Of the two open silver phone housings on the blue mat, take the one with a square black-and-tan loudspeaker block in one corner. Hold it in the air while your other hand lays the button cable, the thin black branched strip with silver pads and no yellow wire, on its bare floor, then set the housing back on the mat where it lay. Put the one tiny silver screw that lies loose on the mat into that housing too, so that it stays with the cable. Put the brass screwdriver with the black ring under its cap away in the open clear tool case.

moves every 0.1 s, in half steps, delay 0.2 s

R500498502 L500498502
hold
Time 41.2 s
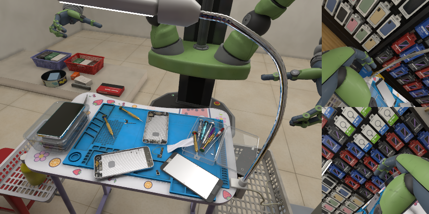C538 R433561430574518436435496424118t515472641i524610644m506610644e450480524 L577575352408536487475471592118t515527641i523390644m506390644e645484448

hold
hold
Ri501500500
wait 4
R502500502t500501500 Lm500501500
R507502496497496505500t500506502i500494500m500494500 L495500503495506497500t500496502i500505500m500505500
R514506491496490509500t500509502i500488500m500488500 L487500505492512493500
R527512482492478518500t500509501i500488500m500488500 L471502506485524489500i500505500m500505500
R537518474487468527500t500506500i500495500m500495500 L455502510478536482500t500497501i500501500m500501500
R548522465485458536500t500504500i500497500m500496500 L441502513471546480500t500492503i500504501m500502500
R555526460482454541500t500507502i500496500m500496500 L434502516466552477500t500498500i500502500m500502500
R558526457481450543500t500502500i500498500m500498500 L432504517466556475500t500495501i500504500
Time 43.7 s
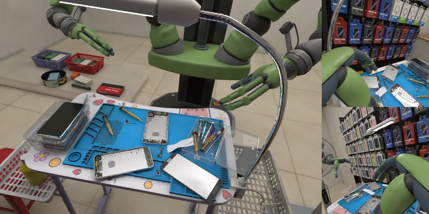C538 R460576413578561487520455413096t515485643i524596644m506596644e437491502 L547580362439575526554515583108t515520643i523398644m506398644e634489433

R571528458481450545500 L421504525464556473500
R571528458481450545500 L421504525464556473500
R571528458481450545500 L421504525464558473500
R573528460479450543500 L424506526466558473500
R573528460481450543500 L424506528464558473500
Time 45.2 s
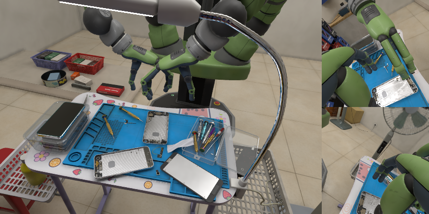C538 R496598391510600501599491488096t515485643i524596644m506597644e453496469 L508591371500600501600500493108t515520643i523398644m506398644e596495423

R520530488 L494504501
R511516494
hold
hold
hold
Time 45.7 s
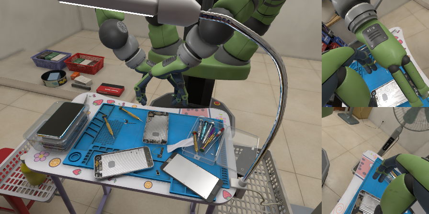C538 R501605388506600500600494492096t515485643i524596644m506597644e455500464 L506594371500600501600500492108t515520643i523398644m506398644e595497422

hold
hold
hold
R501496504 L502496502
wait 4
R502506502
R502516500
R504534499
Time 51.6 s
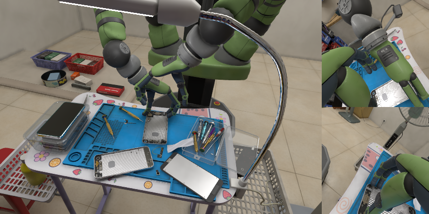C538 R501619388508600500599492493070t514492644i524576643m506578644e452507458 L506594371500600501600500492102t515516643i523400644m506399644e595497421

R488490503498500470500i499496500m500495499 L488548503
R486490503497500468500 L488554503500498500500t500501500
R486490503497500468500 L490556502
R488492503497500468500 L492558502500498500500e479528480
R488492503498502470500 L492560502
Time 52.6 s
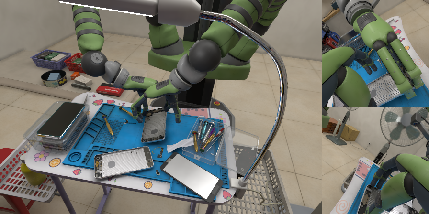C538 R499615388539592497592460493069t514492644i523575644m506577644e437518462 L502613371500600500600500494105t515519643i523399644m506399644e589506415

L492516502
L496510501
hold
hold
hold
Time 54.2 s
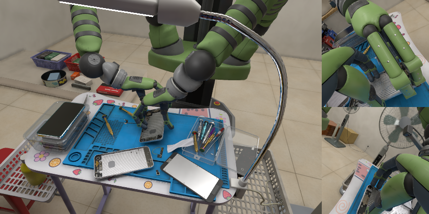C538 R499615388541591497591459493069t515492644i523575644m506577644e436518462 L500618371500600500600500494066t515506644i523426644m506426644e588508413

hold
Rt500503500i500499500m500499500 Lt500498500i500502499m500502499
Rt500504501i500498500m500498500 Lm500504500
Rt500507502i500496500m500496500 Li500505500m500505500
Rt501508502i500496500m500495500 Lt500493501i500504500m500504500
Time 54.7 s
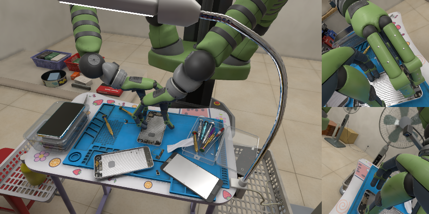C538 R499615388541591497591459493064t515494644i523572643m506574643e436519462 L500618371500600500600500494068t515508643i523424643m506425643e588508413

R502498502500500500500t501508502 Lt500489502i500504500m500505500
Rt500507502 Lt500488502i500505500
Rt500506501 Lt500488501
Rt500505501 Lt500497500i500499500m501500500
Rt500501499i500496500m500497500 Lt500499500i500501500m500501500
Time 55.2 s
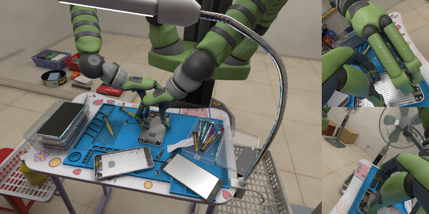C538 R499615388541591497591459493051t515503647i523569643m506569643e436519462 L500618371500600500600500494049t515495646i523431644m506432644e588508413

Rt500501500 Lt500500501i500502500
Ri500496500m500496500 Lt500499500
Rt500505500i501508501m500507501
Rt500506500
hold
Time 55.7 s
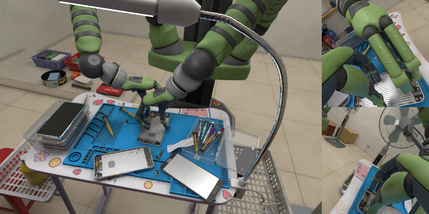C538 R499615388541591497591459493047t515504646i523566643m506566643e436519462 L500618371500600500600500494047t515494646i523433644m506432643e587508413

Rt499505500
Rt499504500
Lt501497501i500501500
Lt501494501i500503499m500501499
hold
Rt499500500
Rt499499500 Lt500495501
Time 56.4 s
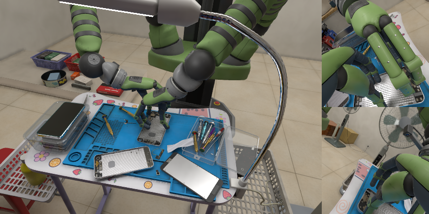C538 R499615388541591497591459493047t515511646i524573644m506573644e436518462 L500618371501600500600499494043t515492646i523435643m506433643e587508413

Rt499498500 Lt500495501
Rt500498500
Rt500498500 Lt500497500
Lt500501499i500496501m500498501
Rt500496499i500503500m500503500 Lt500506499i500492501m500494501
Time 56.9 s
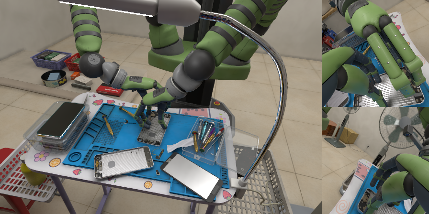C538 R499615388541591497591459493049t515509646i524573644m506573644e436518462 L500618371500600500600500494036t515485647i523436643m506433643e587508413

R500498502t500489498i500508500m500508500 L502494502t500513498i500487501m500489501
R500494502t500482497i500513500m500514500 L502486502t500520496i500484500m500485500
R502488500501502504500t500481497i500516500m500517500 L502476500500502500500t500522495i500483500m500483500
R504484499502504508500t500485501i500516500m500516500 L502468500500506500500t500526495i500481500m500483500
R508486498501506512500t501494500m500510500 L503464495500510500500t499518499i500482500m500483500
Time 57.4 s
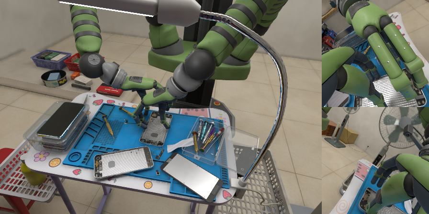C538 R499614388541591497591459493079t515493644i524586644m506587644e436518462 L500617371500600500600500494069t516501645i523418644m506417644e588508414

R510490498501508516500t500496499 L507460492500514500500t500505502m500488500
R512496497502510518500t500496497 L507460492500518500500t500503501
R511498496504510520500 L509460492500520500500t500504499
R509500496503510522500 L509460492500520500500
R511500496503510522500 L507464492500520500500
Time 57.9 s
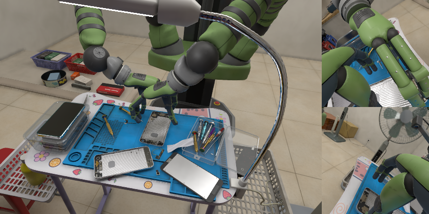C538 R500613387532595497594468488098t515484643i524597644m506596644e440513463 L501610370500600500599500485103t515518644i523400644m506400644e589507414

R512500497503512522500 L507470492500516502500t500501499
R511498496503512522500t500501498 L505478495500512500500t500498499
R511498496503512522500 L503486497
R511500496503512522500 Lt500499500
R511500496502510520500
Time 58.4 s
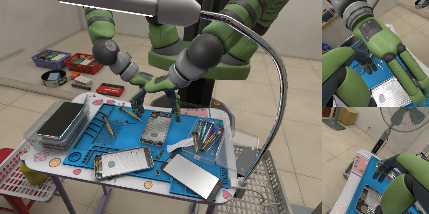C538 R501614386518598497596482481096t515485643i524597644m506597644e446507463 L502605368500600500597500476104t515519643i523400644m506400644e590507414

R509500496504510518500
R510498498503508514500
R506498499503506512500
hold
hold
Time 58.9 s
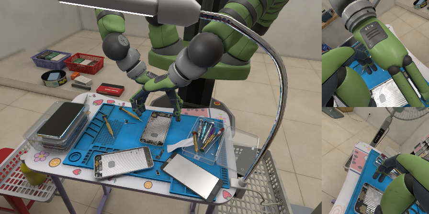C538 R502614385507600498596493475096t515486643i524597644m506597644e453503462 L502605368500600500597500475104t515519643i523400644m506400644e590507414

hold
hold
R504504499
R506510499500498500500
R510518498
R510522498500496500500
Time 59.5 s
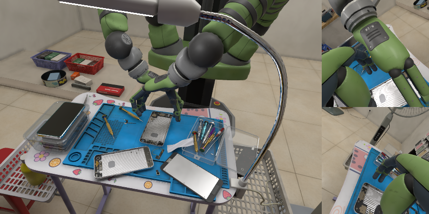C538 R502614385505600498596494474096t515486643i524597644m506597644e454502462 L502605368500600500597500475104t515519643i523400644m506400644e590507414

R508522498
R506518499
hold
hold
R500500502
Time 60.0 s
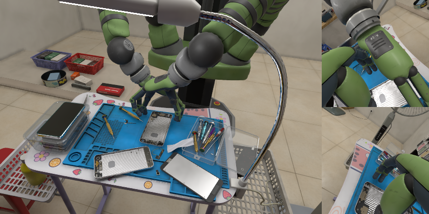C538 R504618385506600499597494476096t515486643i524597644m506597644e454505459 L502605368500600500597500475104t515519643i523400644m506400644e590507414

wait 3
R500500502
R500502502
hold
R500502502
hold
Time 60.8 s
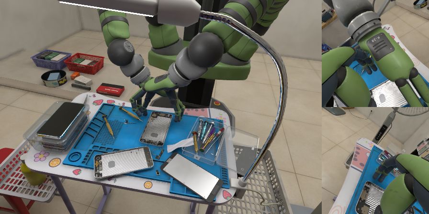C538 R503619385505600499597494476096t515486643i524597644m506597644e454505459 L502605368500600500597500475104t515519643i523400644m506400644e590507414

hold
Rt500501503i500495500m500495500
Rt500511502i500490500m500489500
R500502500i500489500m500488500
Rt500511500i500489500m500488500
Rt500506500i500488500m500488500
Rt500508499i500488500m500489500
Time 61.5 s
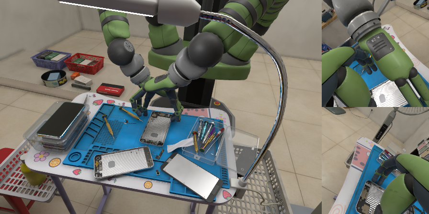C538 R503619385505600499597495476081t515489645i524585644m506584644e454505459 L501605368500600500597500475104t515519643i523400644m506400644e590507414

Rt500508499i500495500m500501500
Rt500496499m500499500
R498504502t500499501i499499499m500497499
Rt500500501i499496499m500495499
Rt500504501i499496499m500495499
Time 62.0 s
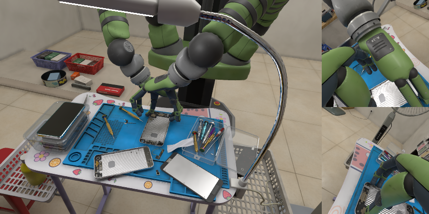C538 R504619384506600499597494476072t515492644i524577644m506579644e453505459 L502605368500600500597500475104t515519643i523400644m506400644e590507414

Rt500505501i500496499m500495499
Rt500506502i500495500
Rt500507502m500494499
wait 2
R497502503498500498500 L502502502
R497500503497500495500 L502508502
R493498504495500487500 L502516500
R491496504494500481500 L500524500
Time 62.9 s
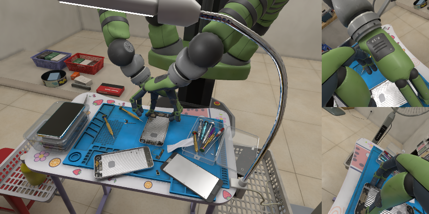C538 R504619384507600498597493476070t515492644i524576644m506578644e453505459 L502605368500600500597500475104t515519643i523400644m506400644e590507413

R491492504493500475500 L500530500500498500500
R489492504492500471500 L500536500
R489492504493500469500 L500538502
R489492504493500469500 L500536502
R487492505491500469500 L497534503498498502500
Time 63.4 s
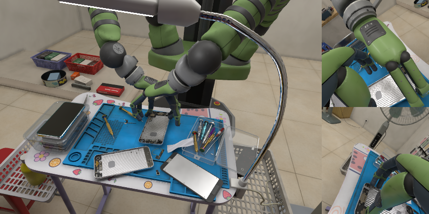C538 R503617385521598494595479477070t514492644i524576644m506578644e444510462 L502611368501600500597500476104t515519643i523400644m506400644e589510412

R489494504492500471500 L494532501
R491496504493500475500 L493528504
R493498504496500480500 L493524504
R497500503497500486500 L493516504500500500500
L495512503
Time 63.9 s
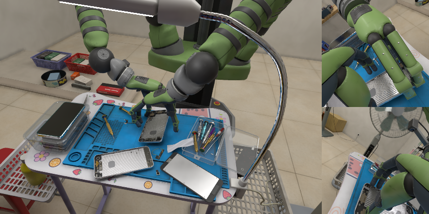C538 R502615385536593490590462478069t514492644i524575644m506578644e435517465 L500617368500600500597500477104t515519643i523400644m506400644e588513410

R500502502
hold
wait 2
Lt500497500i500503500m500503500
Lt500495503i500509500m500508500
Lt500489501i500512500m500512500
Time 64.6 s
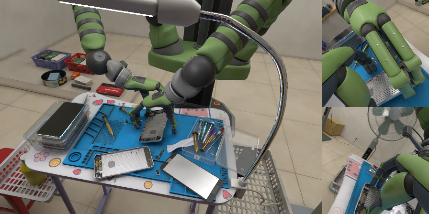C538 R502615385539591490589459478069t514492644i524575644m506577644e433518465 L500619368500600500597500477103t515518643i523400644m506400644e588514409

Li500512500m500512500
Lt500495498i500505500m500505500
Lt500495499i500505500m500505500
Lt500493499
Lt500498501i500501500m500501500
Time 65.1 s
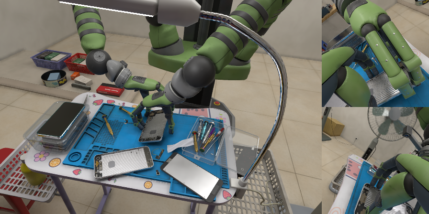C538 R502615385539591490589459478069t514492644i524575644m506577644e433518465 L500619368500600500597500477083t515511645i523413644m506413644e588514409

Lt500501503
Li500501500
Lt500502498
Lt500501498
hold
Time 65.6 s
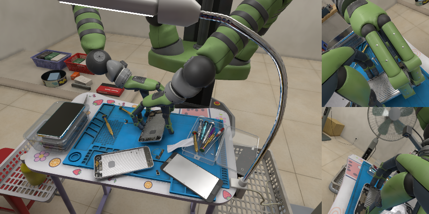C538 R502615385539591490589459478069t514492644i524575644m506577644e433518465 L500619368500600500597500477082t515511646i523415644m506414644e588514409

Lt500499499m500501500
hold
R500498502500500500500
hold
hold
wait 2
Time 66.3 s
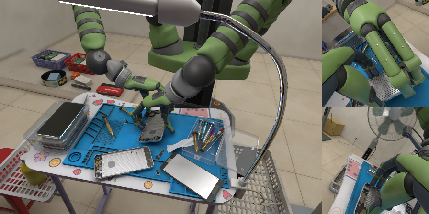C538 R502615385539591490589460478068t514493644i524575644m506577644e433518465 L500618368500600500597500477083t515512643i523415644m506414644e588514409

hold
hold
R502500502
hold
hold
Lt500497501i500502500
Lt500494502i500504500m500502500
Lm500503500
Lt500494502
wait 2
Rt500504501i500498499m500498499 Li500504500
Rt500501500i500501500m500500501
Rt500499500m500501500
Rt500498502i500502500m500502500
Rt500497501i500503500m500503499
Rt500496500i500504500m500504500
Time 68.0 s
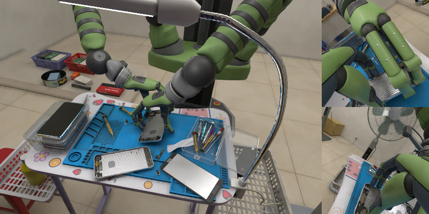C538 R502615385539591490589460478070t514491644i524576644m506578644e433518465 L500618368500600500597500477081t515510644i523416644m506414644e588514409

Rt501490498i500512500m500513500
Rt501484497i500519500m500517500
Rt502482495i500517500
Rt502481493
Rt503484493
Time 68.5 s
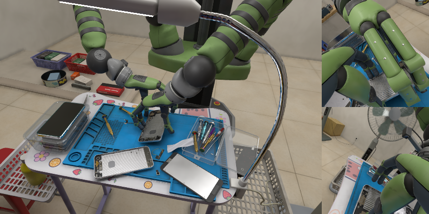C538 R502614385539592490589460478094t514486645i524595644m506595644e434517465 L500618368500600500597500477081t515510644i523416644m506414644e588514409

Rm500501500
hold
Rt502493497
Rt502496498
Rt502495498
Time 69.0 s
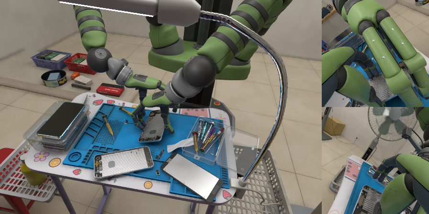C538 R502614385538592490589461478105t515477642i524597644m506597643e434516465 L500618368499600500597500477081t515510644i523416644m506414644e588514409

R497506503t502493498
R497502503t502492497
R495488503t502491497
R491468504t502490496
R489452504t501491497
R491442504t499503502 Lt501496501
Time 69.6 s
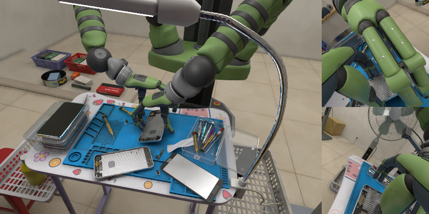C538 R502614385538592490589461478107t516476641i524597644m506597643e434516465 L500618368499600500597501477081t515510644i523416644m506414644e588514409

R491452506500504500500t498519505i500494500m500494500 L500498502
R488464509503510503500t498528505i500489500m500489500 L500494502
R481472516506524507500t499517502i500488500m500488500 L500488502
R473472526509540512500t499509500i500488500m500488500 L500480502
R462470535510554518500t500505501i500488500m500488500 L502472502
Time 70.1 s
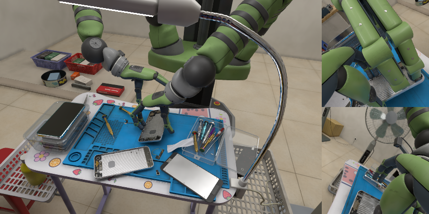C538 R499605386538592489589460476085t515490644i524590644m506590644e435510471 L500618368500600500597500477081t515511644i523416644m506414644e588513409

R456466542513564522500t500504498i500488500m500488500 L502466502
R450464543515570523500t501508499i500488500m500488500 L502464502
R446464544515574523500t500507500i500488500m500488500 L500464500
R442470543517576521500t500511502i500488500m500488500 L500470500
R437476540516578517500t500512502i500488500m500488500 L500476502
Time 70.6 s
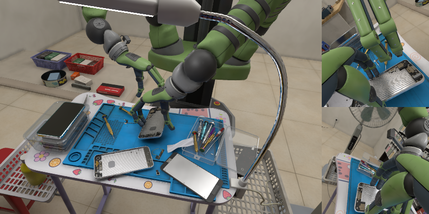C538 R491600392523596486578473443060t515496644i524571644m506571644e440494487 L500613368500600500597500477081t515511644i523416644m506414644e588511411

R430484535515578511500t500512501i500494500m500494500 L500484502
R425492530514578507500t500512501i500494500m500495500
R424498526513574505500t500512500m500497500
R433500522513564503500t500512500
R445500520511554504500t500501500i500498499
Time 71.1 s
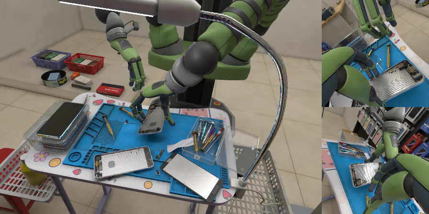C538 R477597398507599489542487410029t515514646i524558644m506558644e450483499 L500610368500600500597500477081t515511644i523416644m506414644e589510412

R452500516509546502500t499501500i500499500
R456500515507542503500t499504500
R458502515507540503500t500506500i499499500m500499499
R460502515507538503500t500501500i500501500m500499500
R460502513507538503500t501500500i500501500m501500500
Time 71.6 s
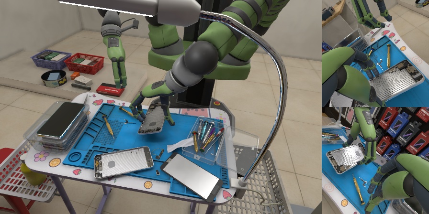C538 R467597402503600494510494401018t515523647i524555644m506556644e460478501 L500610368500600500597500477081t515510644i523416644m506414644e589510412

R460502513507540503500t500501500m500500501
R456502514509544502500
R452502514509548502500t500502500
R448504513509556502500
R443508512506564501500
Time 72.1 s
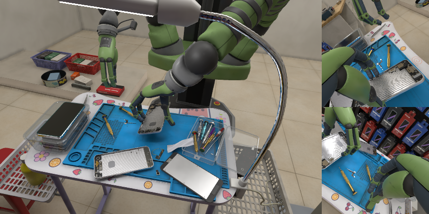C538 R459598404502600498484499401016t515525647i524556644m506556644e473475496 L500610368500600500597500477081t515511644i523416644m506414644e589510412

R439512513506572501500e636510420
R439514511504578499500e648526407
R437516511504580499500
R439518511504582499500
R439518511504582499500
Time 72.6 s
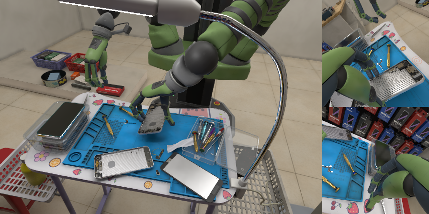C538 R448601407503600502445503416015t515526647i524556644m506556644e497477482 L500610368500600500597500477081t515511644i523416644m506414644e589509412

R441518511502582500500
R442518508502580500500
R445520510502578500500 Lt499496500
R449528509502570498500
R457536509502558498500
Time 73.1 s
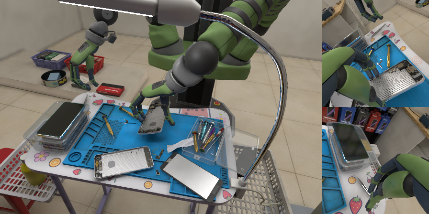C538 R437604408506600502411506455015t515526647i524556644m506556644e527497459 L500610368500600500597500477081t515511644i523416644m506414644e589509412

R469542507502542500500e524600429
R483540506e510570453
R493532504502512500500 Lt501495502
hold
hold
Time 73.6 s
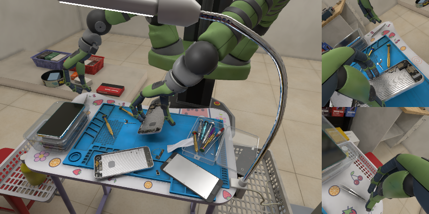C538 R431610409507600501401507484015t515526647i524556644m506556644e532513447 L500610368500600500597500477082t514511643i523415644m506414644e589509412

hold
hold
hold
R498504502
R497510505498502500500
R497518507498502502500
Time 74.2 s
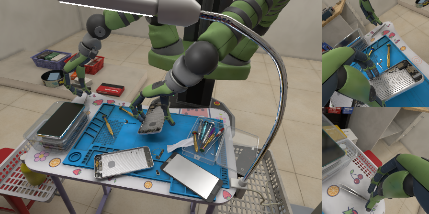C538 R431613409508600502401508486015t515526647i524556644m506556644e532515445 L500610368500600500597500477081t515511643i523415644m506414644e589509412

R496526509
R498528509498502502500
R498528509
R499522506
R499516504
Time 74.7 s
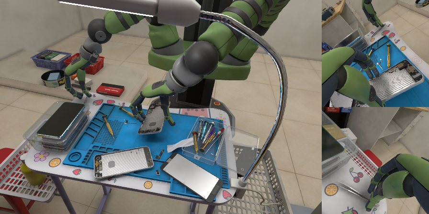C538 R430617410507600501401507488015t515526647i524556644m506556644e531516444 L500610368500600500597500477081t515511643i523415644m506414644e589509412

hold
hold
hold
hold
Rt500501500
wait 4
Lt501495502i499504499
hold
hold
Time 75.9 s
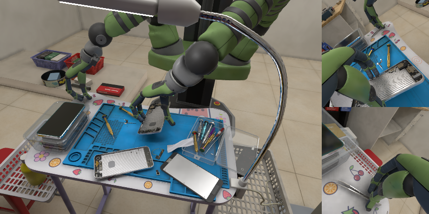C538 R430619411507600500401507488015t515526647i524556644m506556644e530516444 L500610368500600500597500477081t515511643i523415644m506414644e589509412

Rt500505500i500495500m500494500
hold
Ri500495500m500494500
Rt500504499i500495500m500494499
Ri500495500m500494499
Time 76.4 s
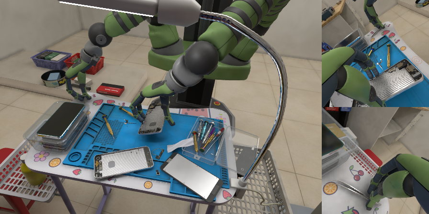C538 R430619411507600500401507488007t515529647i524552644m506551644e530516444 L500610368500600500597500477081t515510644i523415644m506414644e589509412

Rt500504500i500495500
Rt500502500i499499499m500499499
Rt500503500
hold
Rt500504500i500498499m500498499
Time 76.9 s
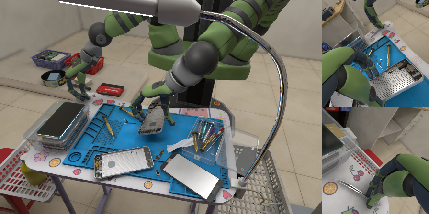C538 R430619411506600500401507488002t515531646i524548644m506547644e530516444 L500610368500600500597500477081t515510644i523415644m506414644e589509412

hold
hold
R500494502
R502490502
R505476503
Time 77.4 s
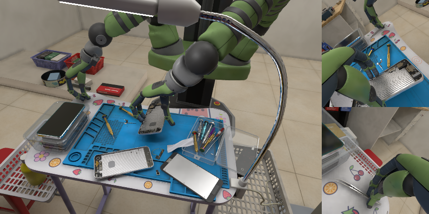C538 R430620411507600501401507488001t515531646i524548643m507547644e530516444 L500610368500600500597500477081t515510644i523415644m506414644e589509412

R509462504
R517444504502498500500 Lt499496501
R527432502502496502500
R536430494507490505500
R544440485512480508500
